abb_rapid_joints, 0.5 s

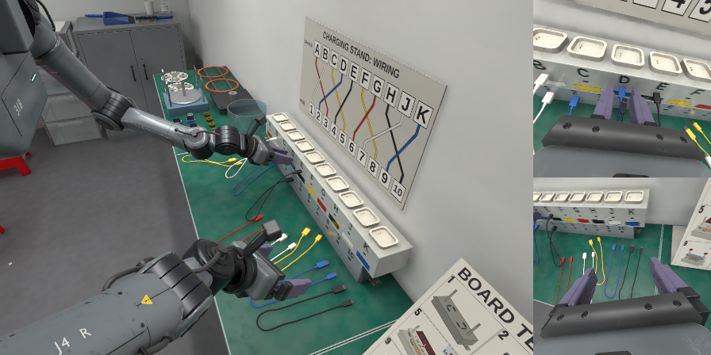R joints 38 84 -79 125 -2 -25 -103, 459 -314 196, 72 27 -64, 35 -94 0, 94. L joints 21 18 -48 83 26 -40 -149, 649 125 124, 88 0 -48, 0 -100 0, 30. Torso joints 524. Base. Camera 294 -663 713, 27 74 -61, 94 -34 1
T_ROB_R: MoveAbsJ [38.5,84.3,-78.9,124.9,-1.6,-24.8,-103.5], vmax, fine, tool0;
T_ROB_R: g_MoveTo 94.0;
T_ROB_L: MoveAbsJ [20.8,17.9,-48.3,83.1,25.7,-39.9,-149.1], vmax, fine, tool0;
T_ROB_L: g_MoveTo 29.5;
Set_torso [523.7];
Set_base [0.0,0.0,0.0];

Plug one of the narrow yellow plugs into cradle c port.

T_ROB_R: MoveAbsJ [38.4,84.3,-78.9,125.0,-1.5,-24.9,-103.5], vmax, fine, tool0;
T_ROB_L: MoveAbsJ [18.2,21.1,-49.6,91.4,29.4,-43.9,-151.3], vmax, fine, tool0;
Set_base [0.1,0.0,0.0];
